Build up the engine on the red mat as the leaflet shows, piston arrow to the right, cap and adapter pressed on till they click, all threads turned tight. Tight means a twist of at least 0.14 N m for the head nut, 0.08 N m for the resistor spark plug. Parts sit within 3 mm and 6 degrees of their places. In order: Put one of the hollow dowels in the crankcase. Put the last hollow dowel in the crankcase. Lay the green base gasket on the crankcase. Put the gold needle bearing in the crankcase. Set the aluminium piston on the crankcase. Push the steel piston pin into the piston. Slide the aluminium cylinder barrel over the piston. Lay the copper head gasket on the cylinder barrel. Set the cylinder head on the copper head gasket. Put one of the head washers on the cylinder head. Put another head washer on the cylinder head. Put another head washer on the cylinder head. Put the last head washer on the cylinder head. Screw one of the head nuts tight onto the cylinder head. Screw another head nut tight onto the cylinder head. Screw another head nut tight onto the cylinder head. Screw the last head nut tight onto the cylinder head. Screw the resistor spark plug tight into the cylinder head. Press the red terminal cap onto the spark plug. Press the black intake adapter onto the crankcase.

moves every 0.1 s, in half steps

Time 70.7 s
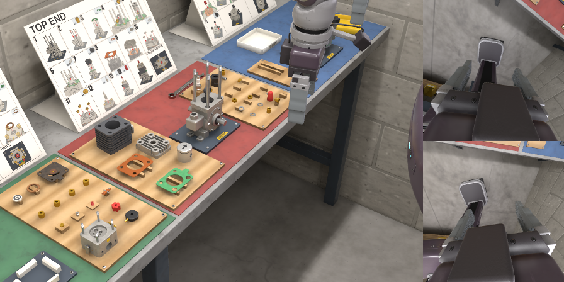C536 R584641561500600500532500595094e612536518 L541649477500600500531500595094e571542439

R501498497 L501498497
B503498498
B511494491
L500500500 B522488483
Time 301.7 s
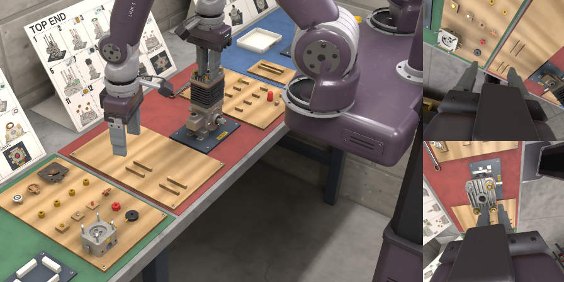C536 R499679559500600500584500445021e543569555 L455688499500600500526500596068e488569490

R509460523500484500500
R519464547500470500500
R532480579500450500500
R539498605500434500500
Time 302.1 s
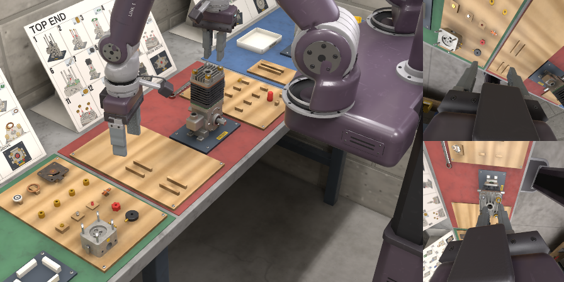C536 R503674572500600500596500472021e548564560 L455688499500600500526500596068e488569490

R545516618500422500500
R546532620502416499500
R544554614502414499500
R539572605503414501500
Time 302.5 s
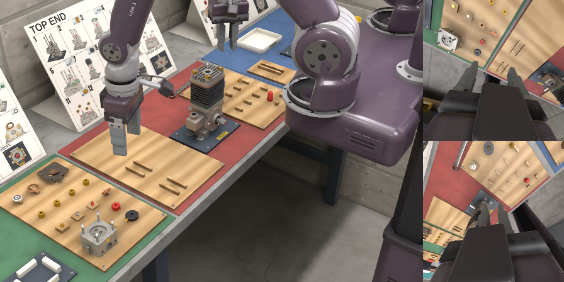C536 R512683597500600498594500533021e550568575 L455688499499600500526500596068e488569490

R537584597503416501500
R536590593503416501500
R535592591503416501500
R536592588503420501500
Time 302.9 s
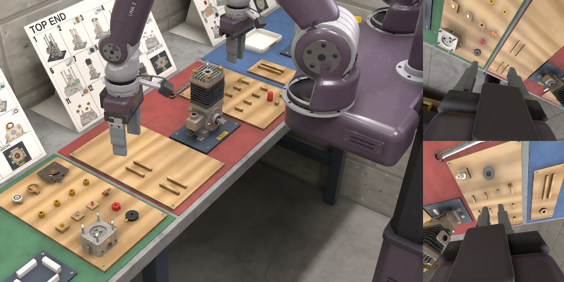C536 R518702617500600498557501582021e549584591 L455688499499600500526500596068e488569490

R532586579503428501500
R526576564503442501500
R514560538504466502500
R506542513503486501500
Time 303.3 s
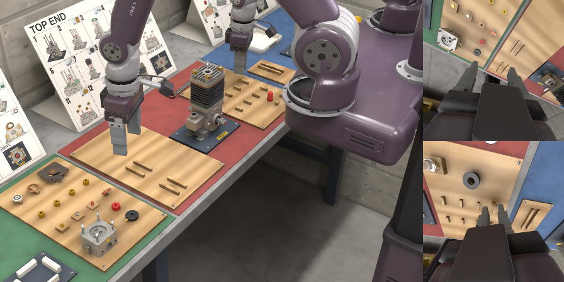C536 R523717628500600498525502597021e550600601 L455688499499600500526500596068e488569490

R503522501503496501500
hold
hold
hold
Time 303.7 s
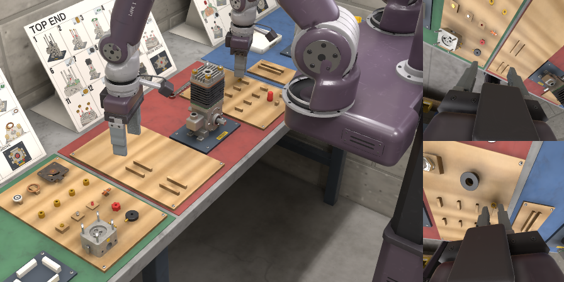C536 R523719628500600499524501597021e550603601 L455688499499600500526500596068e488569490

R500514500
R500530500
R500528500
R502518499
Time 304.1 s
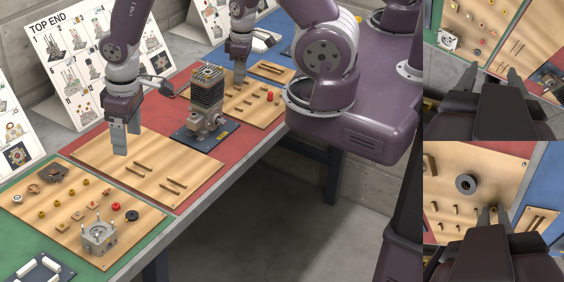C536 R522724628500600499524501597021e549607602 L455688499499600500526500596068e488569490

R502508499
hold
hold
R502498499500500500487
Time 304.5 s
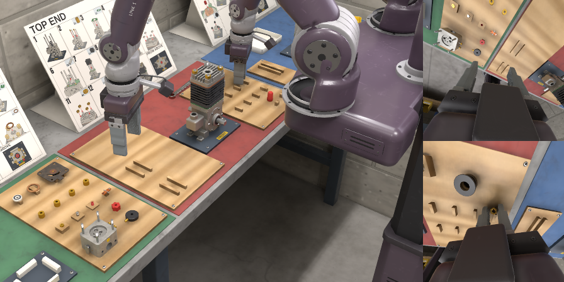C536 R523725628500600499524501597017e549609602 L455688499499600500526500596068e488569490

hold
hold
hold
hold
hold
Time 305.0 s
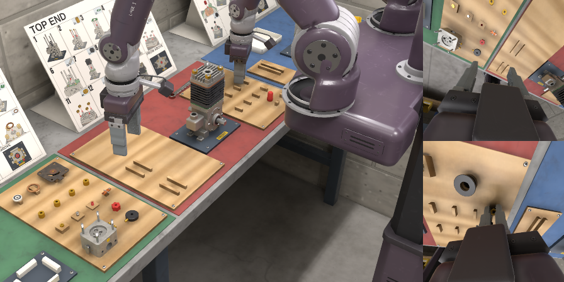C536 R523725628500600499524501597012e549609602 L455688499499600500526500596068e488569490

R502484499
R500474500
R490482504
R481498507
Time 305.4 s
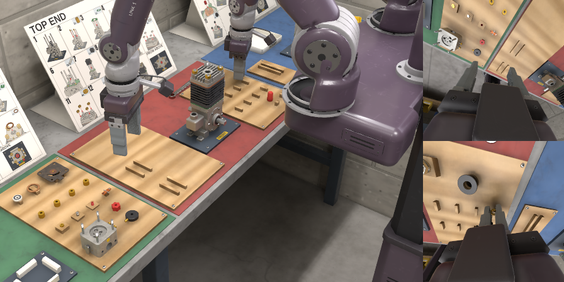C536 R522722628500600499524501597012e549606602 L455688499499600500526500596068e488569490

R487512506
R497518502501500502510
R502512499
hold
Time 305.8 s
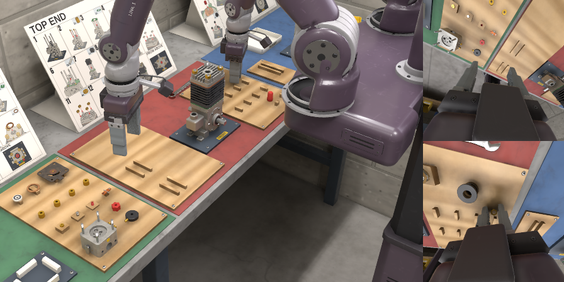C536 R520725629500600499524501597022e548610602 L455688499499600500526500596068e488569490

hold
R503496501
R503486501
R502476499
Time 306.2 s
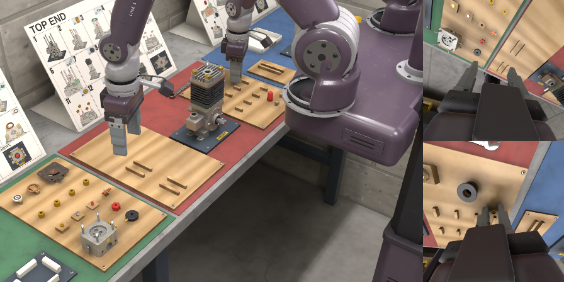C536 R520724629500600500524500597022e548609602 L455688499499600500526500596068e488569490

R502472499
R502472499
R502482499
hold
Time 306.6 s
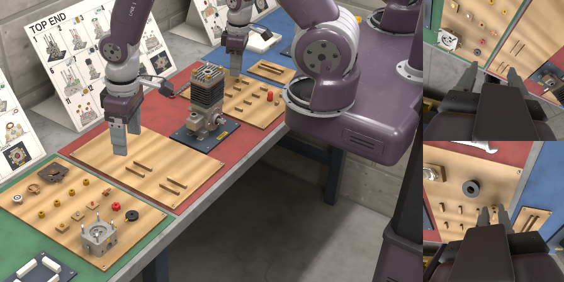C536 R520719629499600500524500597022e549604601 L455688499499600500526500596068e488569490

hold
R508506498499506498500
R511516495500510500500
R510526496
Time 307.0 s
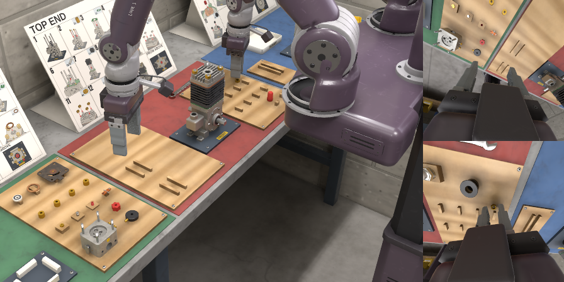C536 R521721629500600499528501596022e549606602 L455688499499600500526500596068e488569490

R505528497500502500500
R503522498
R502510499
R502502499
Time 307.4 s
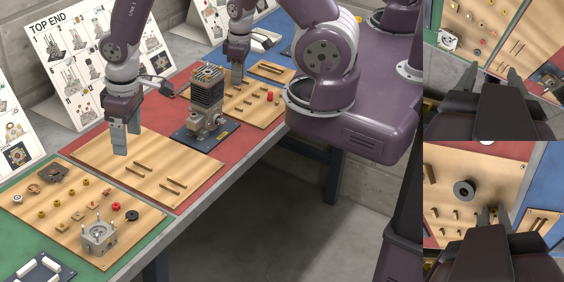C536 R521726629500600499528501596022e549610602 L455688499499600500526500596068e488569490

hold
R502498499500500500478
hold
hold
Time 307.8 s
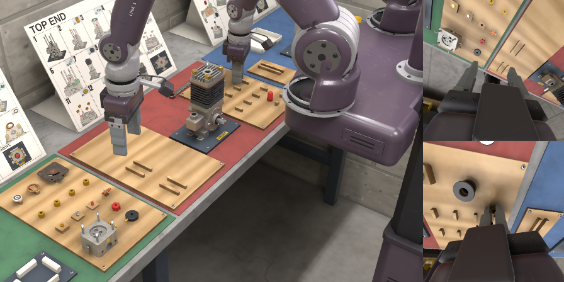C536 R521726629500600499528501596012e549610602 L455688499499600500526500596068e488569490

hold
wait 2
R502480499
R501462497501496502500
R495444480500468500500
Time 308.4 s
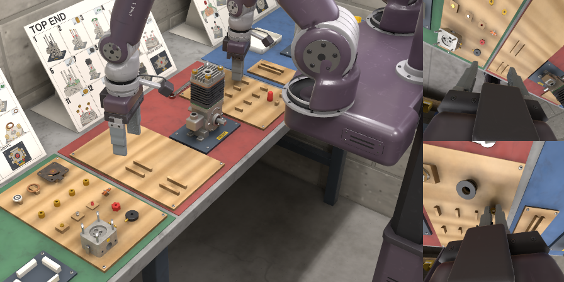C536 R521722629499600500527500596012e549606602 L455688499499600500526500596068e488569490

R486432459499434498500
R478428445499408498500
R474430436499394498500
R472428432500390500500
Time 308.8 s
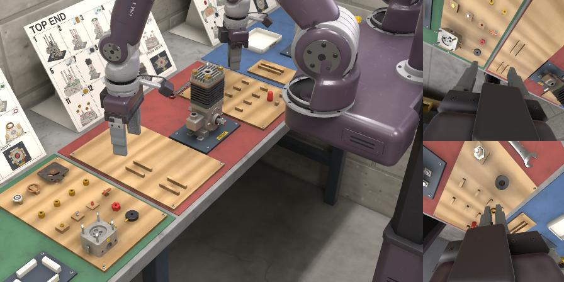C536 R516707618500600500466500594012e547592594 L455688499500600500526500596068e488569490

R473428434500388500500
R473430434499388498500
R473430434499388498500
R473430434497386499500
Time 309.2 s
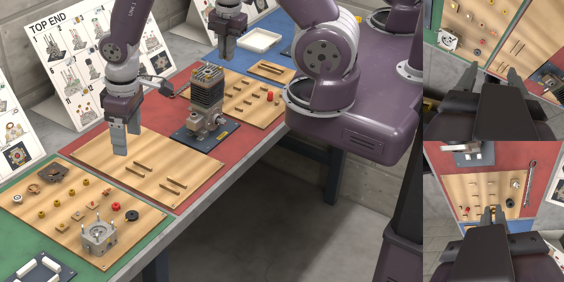C536 R510692604500600501407500538012e546578583 L455688499500600500526500596068e488569490

R475430433497386499500
R474430431499388498500
R471434431499388498500
R468448426497388499500
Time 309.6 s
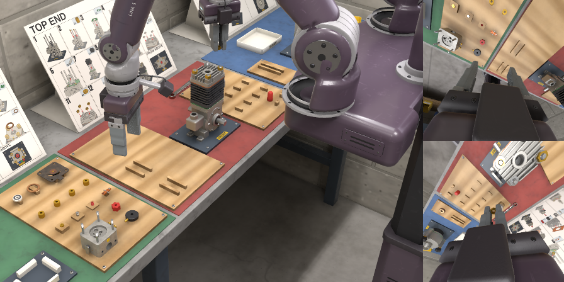C536 R504678590500600501410501456012e547568572 L455688499500600500526500596068e488569490

R469468423498392501500
R474492436498414501500
R482510455498442501500
R490520476498470501500
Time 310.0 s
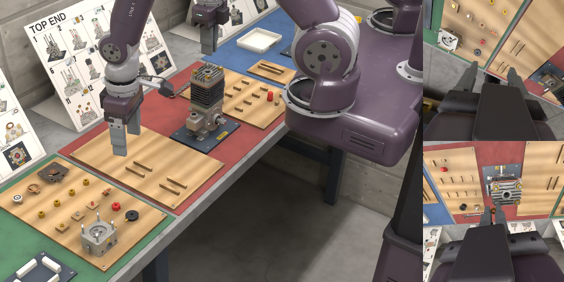C536 R498675576500600500454500411012e545567564 L455688499499600500526500596068e488569490

R498522492
R504514500
hold
hold
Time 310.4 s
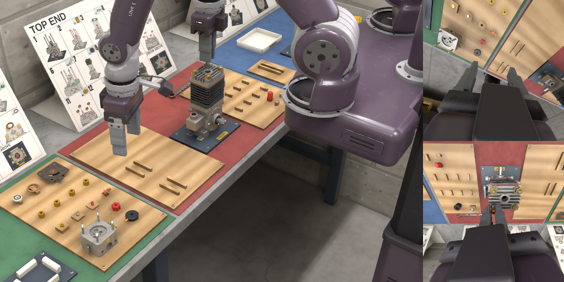C536 R498678576500600499458499409012e544569564 L455688499500600500526500596068e488569490

hold
R502506499
R502512499
R503512501
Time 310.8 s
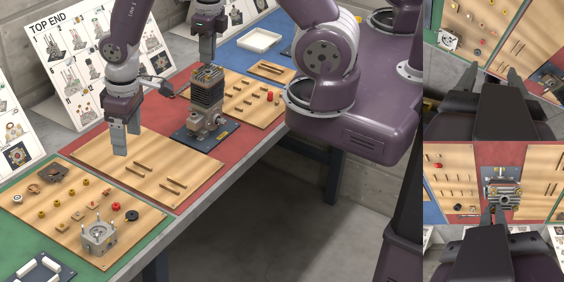C536 R498680575500600499458500409012e543570564 L455688499499600500526500596068e488569490

R503508501500508500500
R503504501500546500500
R502502499500588500500
R502502499500608500500
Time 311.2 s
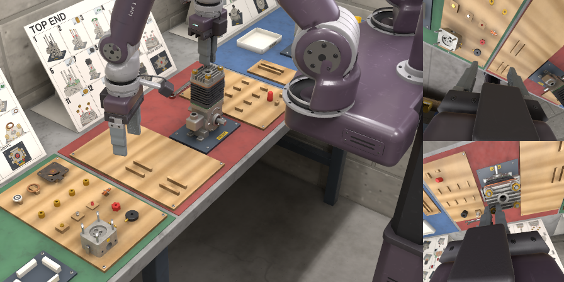C536 R498681575500600500430500428012e543571564 L455688499499600500526500596068e488569490

R502502499500612500500
R502502499500614500500
R502502499500614500500
R502502499500614500500
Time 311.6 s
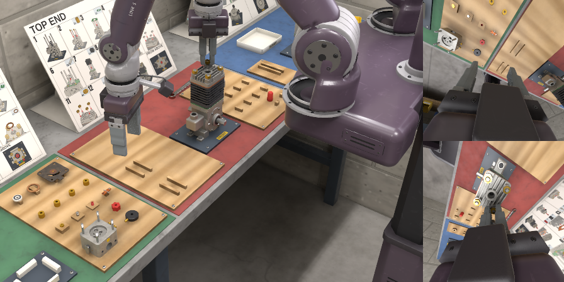C536 R498681575500600500400500505012e543571564 L455688499499600500526500596068e488569490

R502502499498612501500
R502502499498612501500
R502502499500614500500
R502500499500614500500
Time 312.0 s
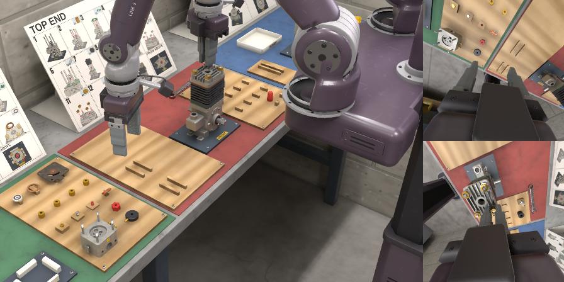C536 R498681575500600500437500578012e543571564 L455688499499600500526500596068e488569490

R502500499498612501500
R502500499498612501500
R503500501498612501500
R503500501498612501500
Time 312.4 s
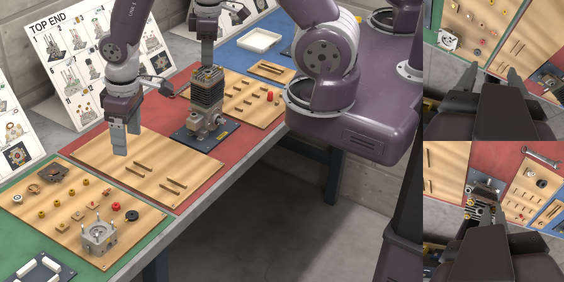C536 R498681575500600500516500599012e543571564 L455688499499600500526500596068e488569490

R503500501500612500500
R503500501500612500500
R503500501498612501500
R503500501498612501500
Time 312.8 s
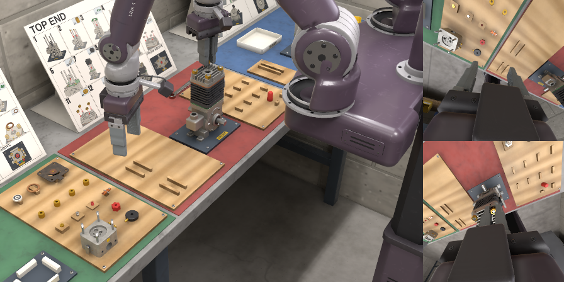C536 R498681576500600500585500553012e543571564 L455688499499600500526500596068e488569490

R503500501500612500500
R503500501500612500500
R503500501500612500500
R503500501500612500500
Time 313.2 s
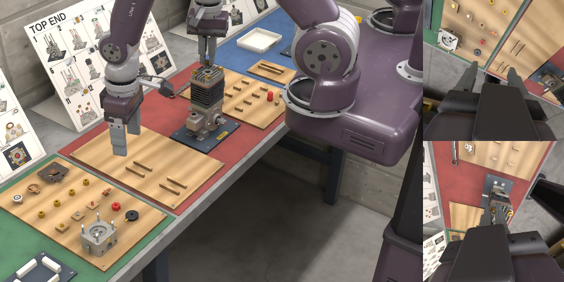C536 R498681576501600500596499472012e543571564 L455688499499600500526500596068e488569490

R503500501501612502500
R502500499501612502500
R502500499500610500500
R502498499500610500500
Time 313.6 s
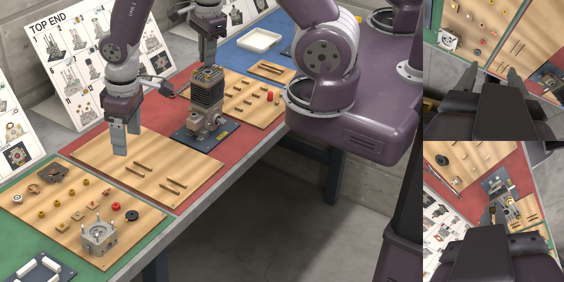C536 R498681575501600500543500410012e543571564 L455688499499600500526500596068e488569490

R502498499500604500500
R502498499501566502500
R502498499501524502500
hold
